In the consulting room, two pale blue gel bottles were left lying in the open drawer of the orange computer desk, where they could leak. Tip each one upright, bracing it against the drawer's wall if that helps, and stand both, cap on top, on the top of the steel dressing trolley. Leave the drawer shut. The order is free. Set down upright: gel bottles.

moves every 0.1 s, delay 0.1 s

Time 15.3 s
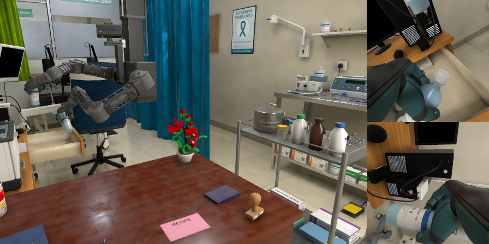C515 R255562665446559560426500433040t514512624i521567626m505565626r487561621e297524743 L298608674491599514585500553036t516486624i522437626m503433626r488433621e379582608

L521480532517498511500e512517501
L525490531517498511500e516522501
L529502529516498511500e522526500
L532516527516497511500e530531498
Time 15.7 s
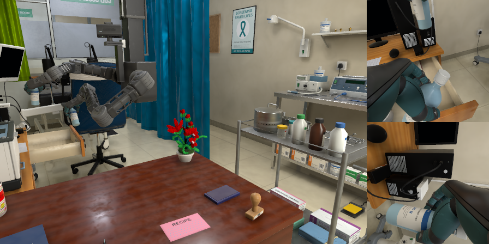C515 R255562665446559560426500433040t514512624i521567626m505565626r487561621e297524743 L307601687475590536583501556036t516486624i522437626m503433626r488433621e384588608

L534527523517497511500e538533496
L535538518517497511500e546534494
L533543512516496511500t500470493i498518493e552531492
L531547506515495512500e555526492
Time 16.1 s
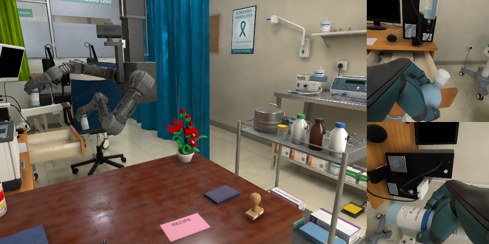C515 R255562665446559560426500433040t514512624i521567626m505565626r487561621e297524743 L320612696460574554580500559036t516486624i522437626m503433626r488433621e398601607

L527547500515495512500e555521493
L523546495513495511500m501511495e552517495
L519541493512495510500e545512498
L515536492510495508500e536509501
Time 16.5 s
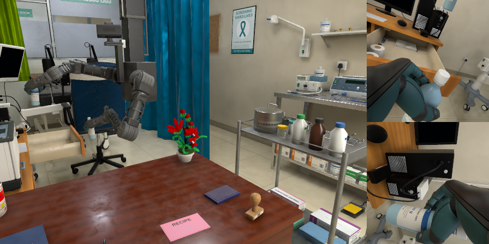C515 R255562665446559560426500433040t514512624i521567626m505565626r487561621e297524743 L329629696445554563576501565036t516486624i522437626m504433625r487433621e420610604

L511530492508496507500e528506502
L507523493506497506500e520504502
L505516495504498504500
L502508497
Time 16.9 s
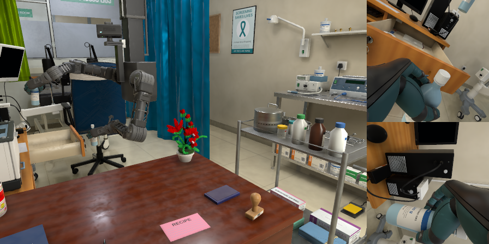C515 R255562665446559560426500433040t514512624i521567626m505565626r487561621e297524743 L333640694437542566572500569036t516486624i522437625m504433625r487433621e432613604

hold
hold
hold
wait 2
L491499494
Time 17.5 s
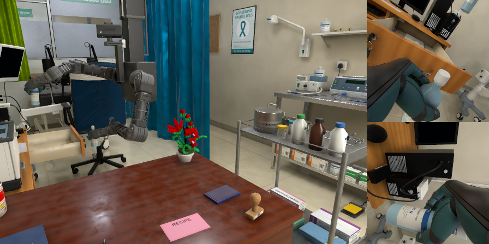C515 R255562665446559560426500433040t514512624i521567626m505565626r487561621e297524743 L333642693437541566572500569036t516486624i522437625m504433625r487433621e434614604

L481499488
L469499480e485494493
L462499475e482493492
L454499470t502469493i498516494m501509497e485496497
